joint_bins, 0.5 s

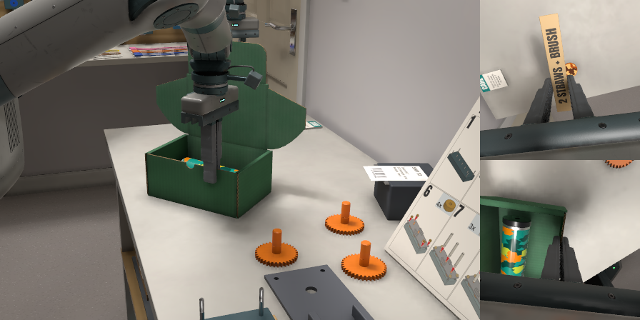R joints 119 8 -113 106 -65 67 -63, 502 45 80, 0 -1 -100, -50 -87 1, 3. L joints 130 69 -121 92 103 -97 -61, 545 549 148, 0 0 -100, -99 -17 0, 27. Torso joints 529. Base. Camera 540 -968 501, 2 93 -36, 100 -1 1

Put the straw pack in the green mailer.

129 112 125 109 137 127 171 0 128 128 128 128 128 128 128 50 128 128 128 128
